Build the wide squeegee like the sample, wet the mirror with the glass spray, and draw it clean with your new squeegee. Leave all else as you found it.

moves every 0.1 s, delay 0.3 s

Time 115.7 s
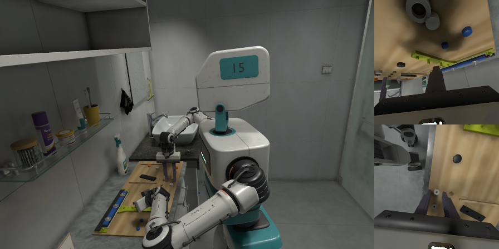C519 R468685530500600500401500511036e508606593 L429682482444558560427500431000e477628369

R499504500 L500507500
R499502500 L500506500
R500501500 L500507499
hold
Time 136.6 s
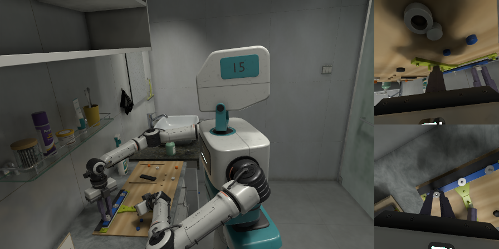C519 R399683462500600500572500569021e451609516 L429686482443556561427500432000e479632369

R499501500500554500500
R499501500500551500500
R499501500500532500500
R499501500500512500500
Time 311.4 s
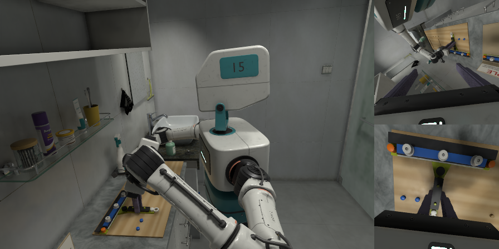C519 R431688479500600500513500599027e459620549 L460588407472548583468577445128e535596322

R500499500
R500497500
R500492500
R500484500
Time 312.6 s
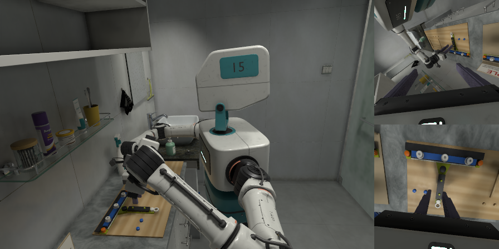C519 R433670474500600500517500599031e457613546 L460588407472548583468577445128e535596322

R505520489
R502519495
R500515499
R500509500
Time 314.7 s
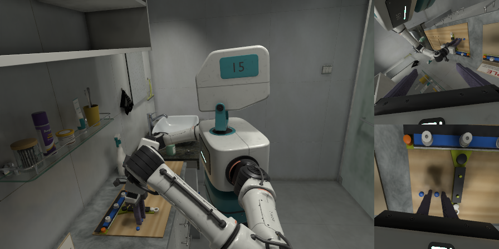C519 R437690462500600500524500597030e455623535 L460588407472548583468577445128e535596322

R500500500
hold
hold
hold
R500499500
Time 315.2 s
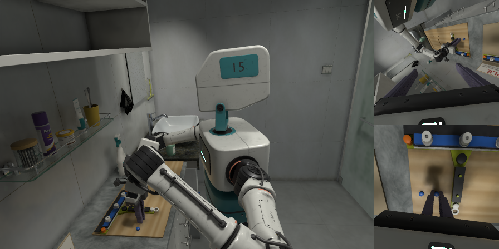C519 R437690462500600500525500597015e455623535 L460588407472548583468577445128e535596322

R500498500
R500492500
R500485500
R500477500
R500470501
R497467504
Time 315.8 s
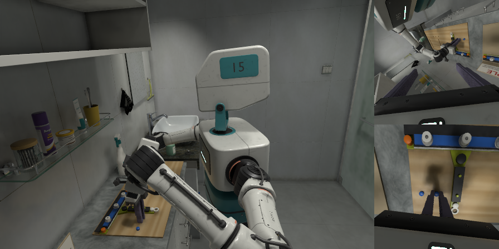C519 R437689462500600500524500597015e455622535 L460588407472548583468577445128e535596322

R494469508500502499500
R488476515500504499500
R482484523500506500500
R478493527500507500500
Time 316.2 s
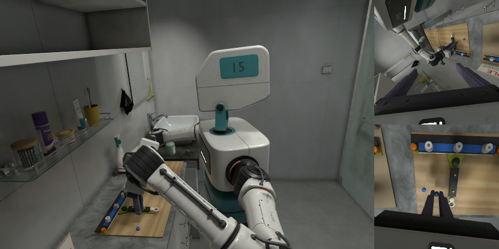C519 R437676463499600500524500597015e454616536 L460588407472548583468577445128e535596322

R477501528500506500500
R481510524500505500500
R487516516501504501500
R493519509501503501500
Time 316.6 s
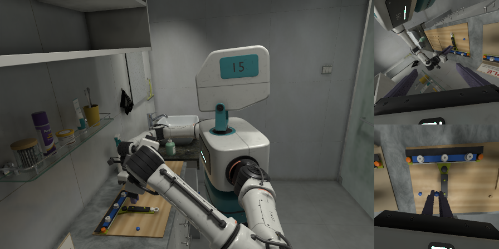C519 R430669472500600500532500595015e455613542 L460588407472548583468577445128e535596322

R497520504500501500500
R499517501
R500512500
R500507500
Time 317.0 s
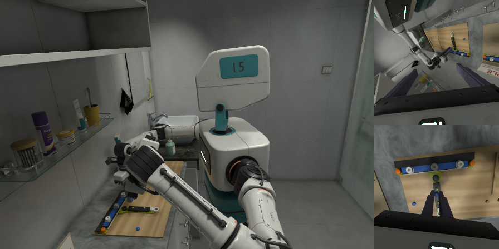C519 R424675480500600500538500592015e457615547 L460588407472548583468577445128e535596322

R500504500
hold
hold
hold
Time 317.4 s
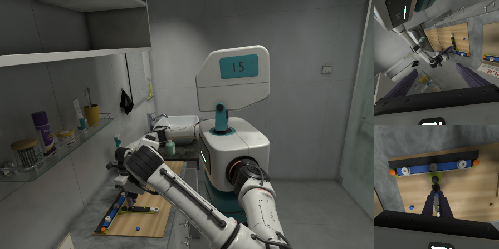C519 R424680480500600500538500592015e458617547 L460588407472548583468577445128e535596322

R500501499
R501502499
R501504500
R500505500
R500505500
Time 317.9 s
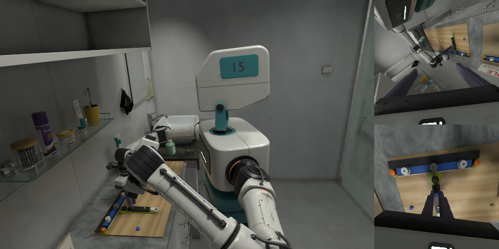C519 R424681480500600500538500592015e458618547 L460588407472548583468577445128e535596322

R500505500
R500505500
R500505500
R500505500
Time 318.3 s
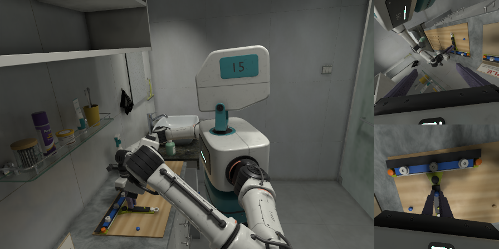C519 R424683480500600500538500592015e458618547 L460588407472548583468577445128e535596322

R500505500
R500505500
hold
hold
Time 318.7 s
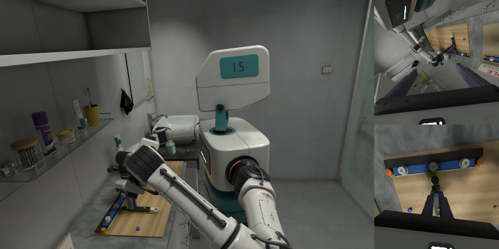C519 R424685480500600500538500592015e458619547 L460588407472548583468577445128e535596322

R500508500
R500512500
R500514500
R500517500
R500519500
R500520500
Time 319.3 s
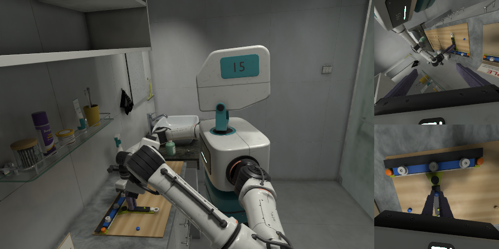C519 R424685480499600500538500592015e458620547 L460588407472548583468577445128e535596322

R500519500
hold
hold
R500513500
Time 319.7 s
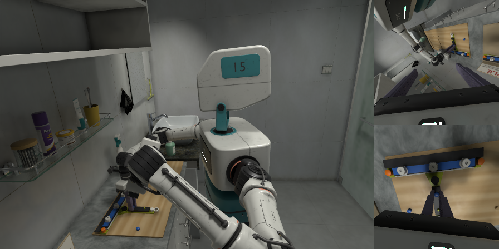C519 R424686480499600500538500592015e458620547 L461588407472548583468577445128e535596322

R500509500
R500505500
R501501499500500500510
R501500499500500500509
hold
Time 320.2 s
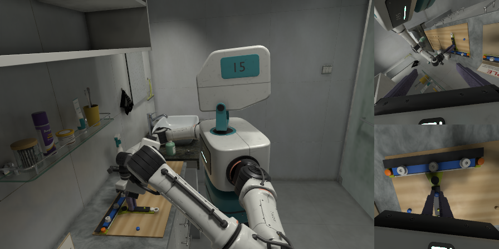C519 R424686480500600500538500592015e458620547 L460588407472548583468577445128e535596322

hold
hold
hold
hold
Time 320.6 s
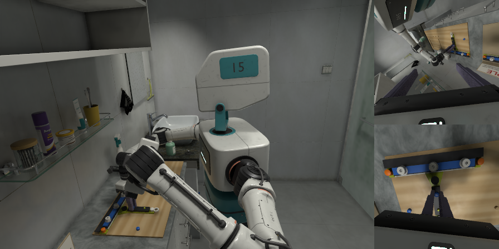C519 R424686480499600500538500592015e458620547 L460588407472548583468577445128e535596322

R499499501
R499496501
R500490500
R500484500
R500477499
R501473497500500500506
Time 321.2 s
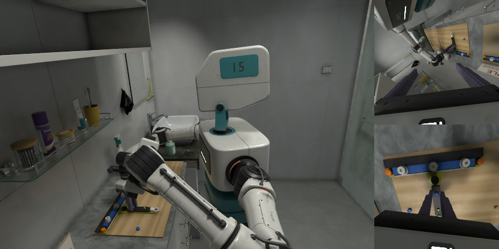C519 R424685480500600500538500592024e458619547 L460588407472548583468577445128e535596322

R504474491
R507478484
R511485474e492489480
R515491466e492493475
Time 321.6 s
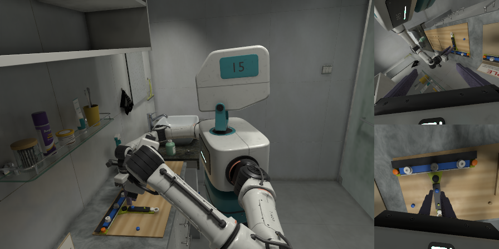C519 R424676479499600500538500592024e457616547 L460588407472548583468577445128e535596322

R517497460500499500500
R517502459
R515507464
R512511471
